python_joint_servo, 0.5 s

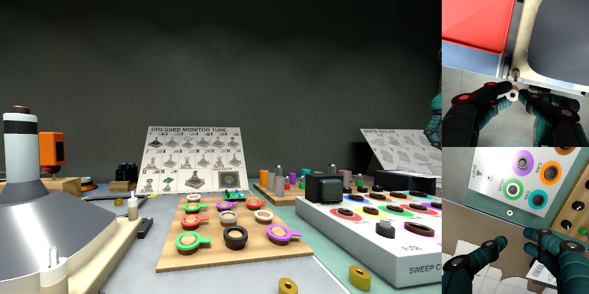R joints 105 102 -75 61 98 -94 -40, 478 -653 184, 2 -8 -100, 91 42 -1, 21, tips 0 -20 145, 12 19 146, -12 19 146. L joints 123 118 -90 139 -77 83 -34, 334 355 127, 0 1 -100, 18 -98 -1, 6, tips 0 11 145, 12 -12 146, -12 -12 146. Torso joints 365. Base. Head -7 2. Camera 183 -11 196, 99 -12 -4, -12 -99 0
right.servo_j([1.833, 1.774, -1.302, 1.064, 1.711, -1.641, -0.692])
right.gripper.move(0.021)
right.move_thumb(0.000, -0.020, 0.145)
right.move_index(0.012, 0.019, 0.146)
right.move_middle(-0.012, 0.019, 0.146)
left.servo_j([2.145, 2.054, -1.579, 2.419, -1.336, 1.456, -0.590])
left.gripper.move(0.006)
left.move_thumb(0.000, 0.011, 0.145)
left.move_index(0.012, -0.012, 0.146)
left.move_middle(-0.012, -0.012, 0.146)
torso.move(0.365)
base.move(0.000, 0.000, 0.000)
head.move(-0.121, 0.036)

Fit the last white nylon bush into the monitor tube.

right.servo_j([1.649, 1.736, -1.510, 0.991, 1.982, -1.355, -0.424])
left.servo_j([2.147, 2.055, -1.578, 2.419, -1.334, 1.458, -0.589])
left.gripper.move(0.000)
left.move_thumb(0.000, 0.000, 0.140)
left.move_index(0.012, -0.004, 0.143)
left.move_middle(-0.012, -0.002, 0.142)
head.move(-0.120, 0.037)
